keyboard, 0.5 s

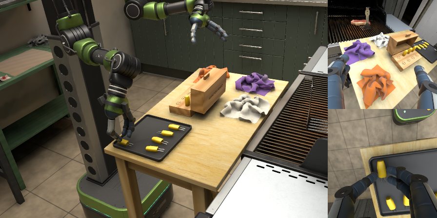R -210 644 949, 0 100 0, 58 0 81, 17, tips 0 -18 145, 12 17 147, -12 16 147. L 136 510 1413, 26 50 -83, -93 -12 -36, 126, tips 0 75 145, 12 -74 147, -12 -74 147. Base. Camera 687, -6 51 86, 99 11 0

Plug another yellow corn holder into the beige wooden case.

R> a1 f9 q1 x3 thumb 0 1 1 index 0 -2 1 middle 0 -1 1
